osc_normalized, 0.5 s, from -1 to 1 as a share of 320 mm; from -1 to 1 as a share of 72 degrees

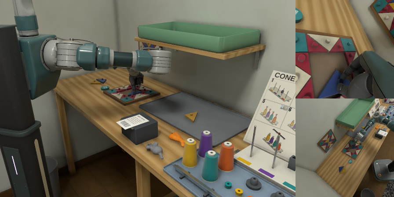R 566 -233 36, 1 0 -100, 98 20 1, 1, tips 16 35 124, 16 58 125, 7 45 63, -10 43 56, -22 42 51. Base. Camera -732 -727 558, 88 28 -39, 29 -96 -3

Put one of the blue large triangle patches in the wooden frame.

[-0.013, -0.011, -0.011, 0.000, -0.002, 0.053, 1.00, 0.000, 0.000, 0.000, 0.000, 0.000, 0.000, 0.000, 0.000, 0.000, 0.000, 0.000, 0.000, 0.000, 0.000, 0.000, 0.000, 0.000, 0.000]
